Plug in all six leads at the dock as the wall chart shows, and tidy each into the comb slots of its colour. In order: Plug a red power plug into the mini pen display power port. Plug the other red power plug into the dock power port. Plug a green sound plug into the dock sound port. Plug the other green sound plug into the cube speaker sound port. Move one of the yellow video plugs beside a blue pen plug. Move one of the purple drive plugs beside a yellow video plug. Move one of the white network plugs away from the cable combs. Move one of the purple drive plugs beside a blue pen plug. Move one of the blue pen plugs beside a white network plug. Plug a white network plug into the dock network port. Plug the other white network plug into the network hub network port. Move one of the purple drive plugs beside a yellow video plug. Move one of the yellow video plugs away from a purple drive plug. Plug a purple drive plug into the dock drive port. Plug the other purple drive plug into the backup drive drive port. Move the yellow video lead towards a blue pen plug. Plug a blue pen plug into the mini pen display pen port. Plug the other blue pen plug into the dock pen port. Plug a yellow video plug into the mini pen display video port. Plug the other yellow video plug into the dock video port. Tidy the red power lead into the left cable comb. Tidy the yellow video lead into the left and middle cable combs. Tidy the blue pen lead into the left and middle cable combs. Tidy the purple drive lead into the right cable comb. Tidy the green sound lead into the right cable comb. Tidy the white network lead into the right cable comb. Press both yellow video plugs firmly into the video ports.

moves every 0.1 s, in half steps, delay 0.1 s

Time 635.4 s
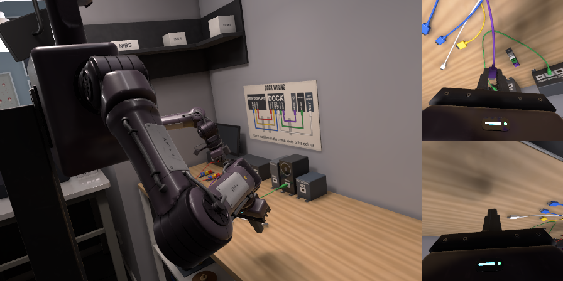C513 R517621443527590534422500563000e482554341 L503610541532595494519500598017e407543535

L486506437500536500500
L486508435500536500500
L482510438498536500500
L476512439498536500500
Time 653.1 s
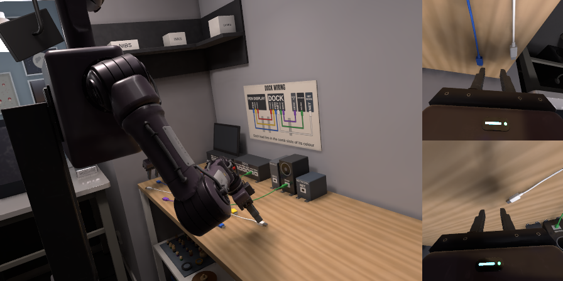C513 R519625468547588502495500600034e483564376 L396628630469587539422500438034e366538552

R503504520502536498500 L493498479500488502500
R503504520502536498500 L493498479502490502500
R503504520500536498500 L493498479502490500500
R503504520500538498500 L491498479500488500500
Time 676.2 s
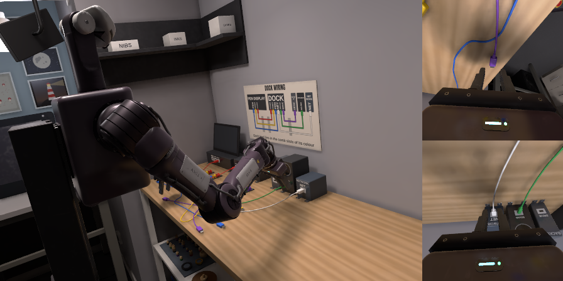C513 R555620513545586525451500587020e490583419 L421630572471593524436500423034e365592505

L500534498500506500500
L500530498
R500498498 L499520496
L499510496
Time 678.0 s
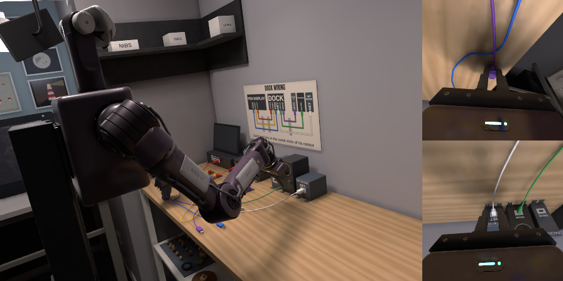C513 R555620513545586525451500587020e490583419 L422637573472593525432500427017e364592505

L532466528500526500500
L544472541500532500500
L555480551500534500500
L562486559500536500500
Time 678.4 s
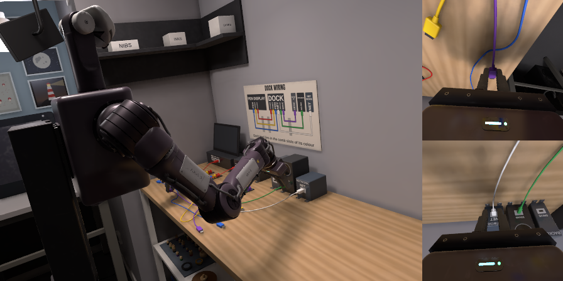C513 R555620513545586525451500587020e490583419 L429631579478593531419500441017e369593508

L566496562500532500500
L568506558502526498500
L558516547502520498500
L545526533502514500500
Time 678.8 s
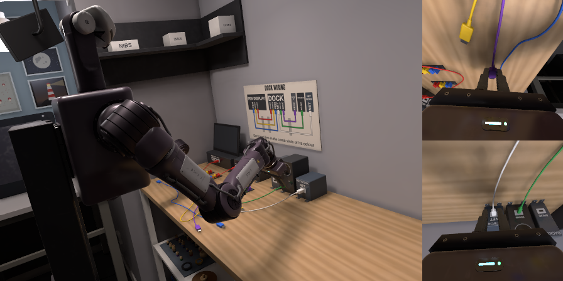C513 R555620513545586525451500587020e490583419 L443630593485593535408500461017e382593517

L526530517
L511530505500502498500
L504524499
L500514498
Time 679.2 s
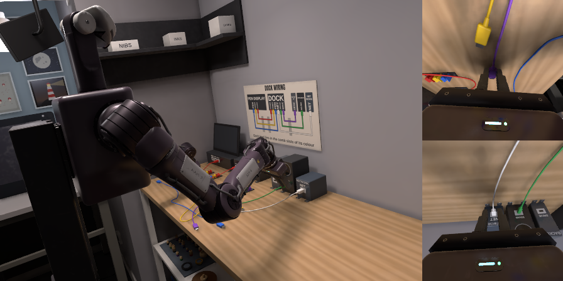C513 R555620513544586525451500587020e490583418 L450637598488593536405500468017e386592522

L498506496
hold
hold
hold
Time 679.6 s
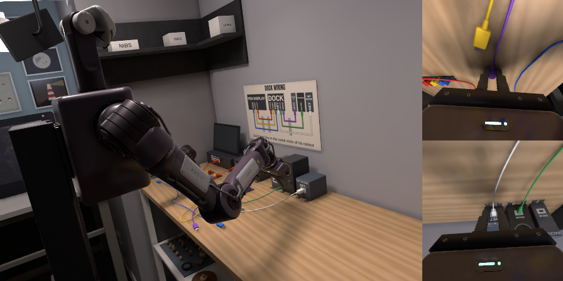C513 R555620513545586525451500587020e490583418 L450639598488593535405500468017e386592522

L500498498500500500511
hold
hold
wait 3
L499492496
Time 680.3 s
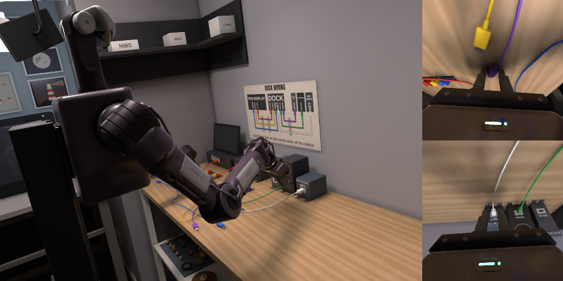C513 R555620513545586525451500587020e490583419 L450639598488593535405500468028e386592522

L499482496
L499468496500500500503
L503454494502502500500
L512454480502508500500
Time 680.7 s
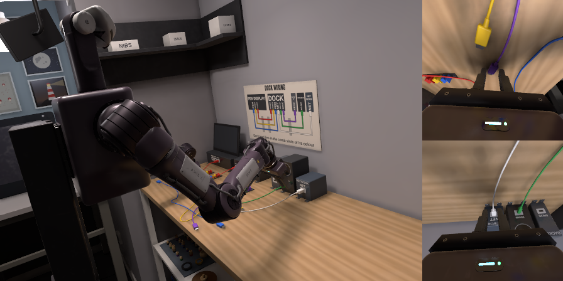C513 R555620513545586525451500587020e490583419 L450636598488593535405500468028e386592522

L521464463502518502500
L534478447502526502500
R499498496 L540492438502530502500
L537500443502528500500
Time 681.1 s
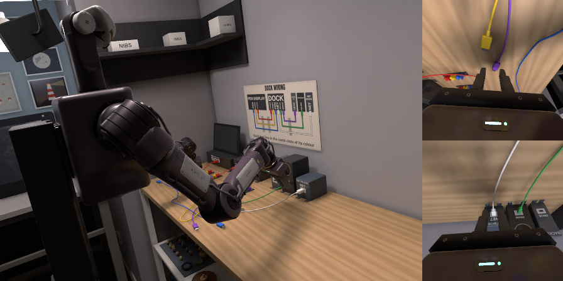C513 R555620513545586525451500587020e490583419 L455628591493592538402500480031e386593520

R499498496502500498500 L527500458502520500500
L517500474502512500500
hold
L499498496
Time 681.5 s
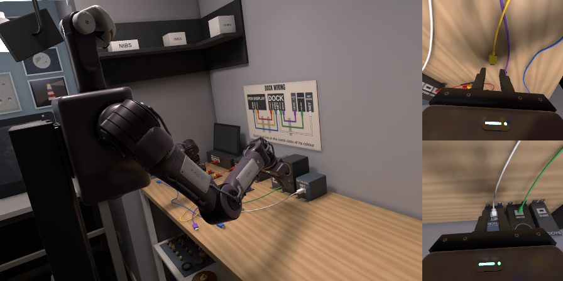C513 R555620513545585525451500587020e490583418 L462628582499591541400500496031e384594518

hold
R500498498
L500502498
L500510498
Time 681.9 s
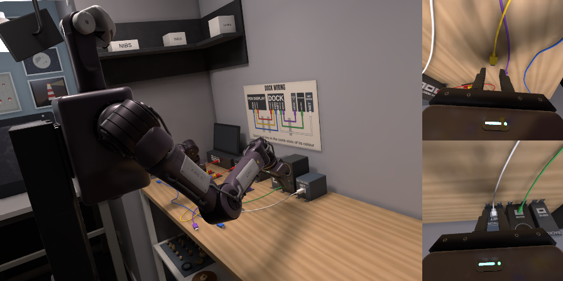C513 R555620513545585525451500587020e490583418 L462629582499591541400500496031e383594518

L498520498500498500500
L498530496
L498534496
L498532498498500500500
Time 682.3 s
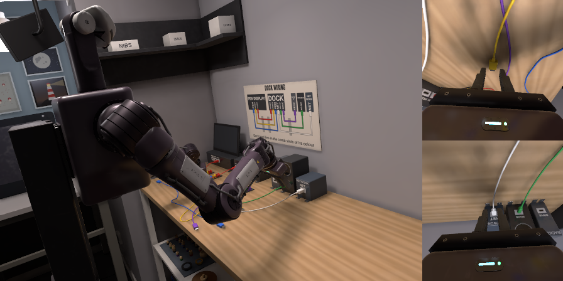C513 R555620513545585525451500587020e490583418 L462634582498591540400500496031e383593518

L498526498
L499514496500500500500
L499506496
hold
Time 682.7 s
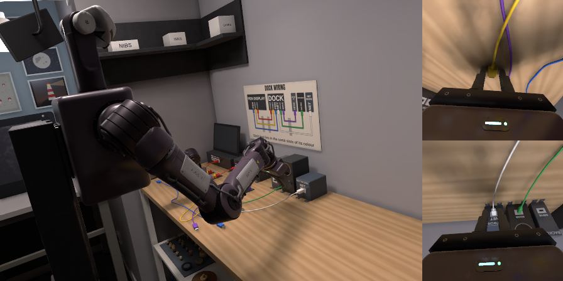C513 R555620513545585525451500587020e490583418 L462639582498592540400500495031e382593519

hold
L500498498500500500469
hold
hold
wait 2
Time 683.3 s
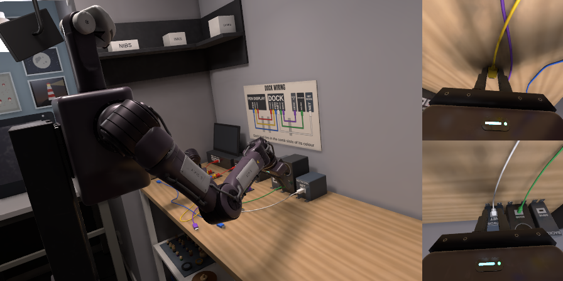C513 R555620513545585525451500587020e490583418 L462640582498592539400500495020e382593519

hold
hold
L498490496
L496480497502498500500
L485468496500492500500
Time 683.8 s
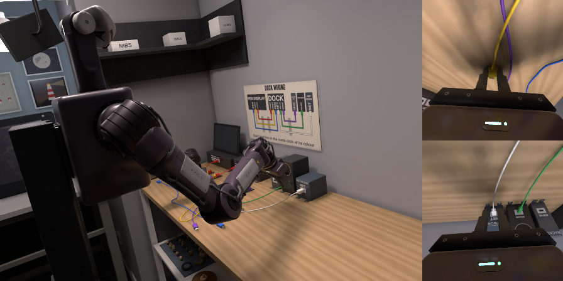C513 R555620513545585525451500587020e490583418 L462639582498592539400500495020e382593519

L473462491500488500500
L458466483500482500500
L444476475500474502500
L441490465500474502500
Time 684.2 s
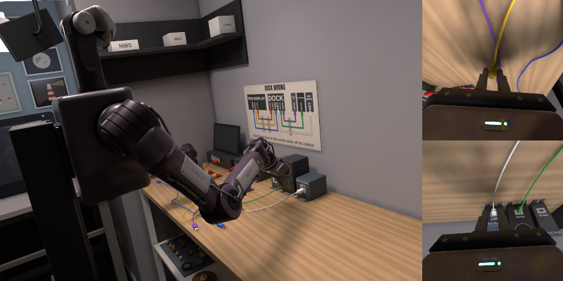C513 R555620513545585525451500587020e490583418 L456632580495592539401500486020e379593516

L443502461500476500500e459496481
L453514464500482500500e465496482
L466522470500488500500e472496489
L482526482500494500500e484496498
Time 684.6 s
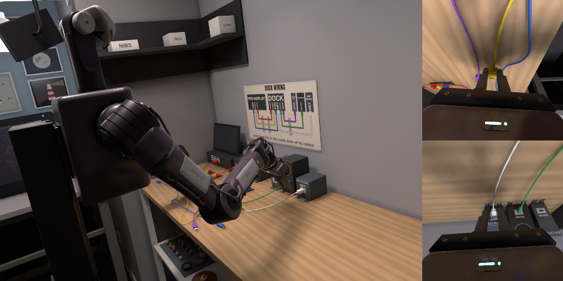C513 R555620513545585525451500587020e490583418 L444632573488592538405500469020e370593512

L493526493500496500500e495496505
L498520498e501498506
L500512498e502500504
Le504500501
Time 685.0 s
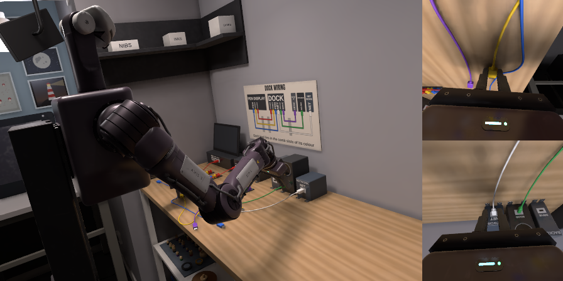C513 R555620513545585525451500587020e490583418 L441638571486592537406500465020e367592512

L499500496
hold
hold
L500498498500500500511
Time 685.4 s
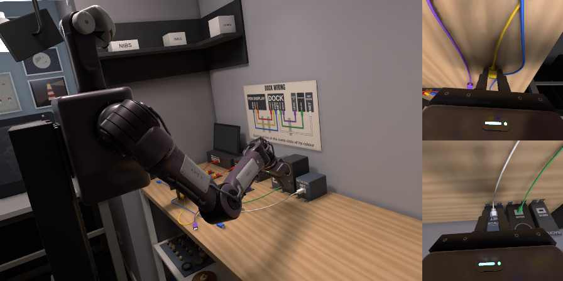C513 R555620513545585525451500587020e490583418 L441639571486592537406500465020e367591512

hold
hold
hold
hold
hold
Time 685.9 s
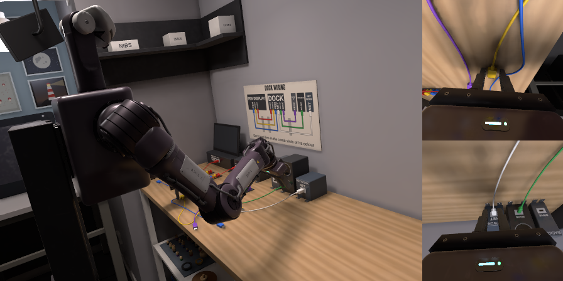C513 R555620513545585525451500587020e490583418 L441639571486592537406500465031e367591512

L500496498
L500488498
L500476498
L500460498
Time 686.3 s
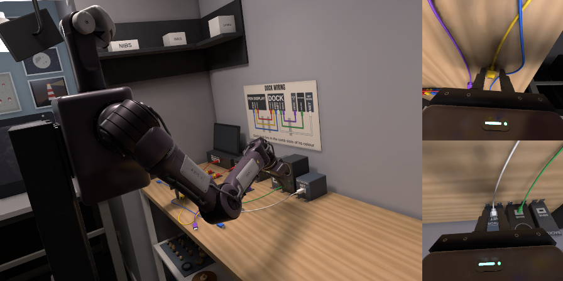C513 R555620513545585525451500587020e490583418 L441638571486592537406500465031e367592512

L498452496
L498458496
L500472498
L500484498
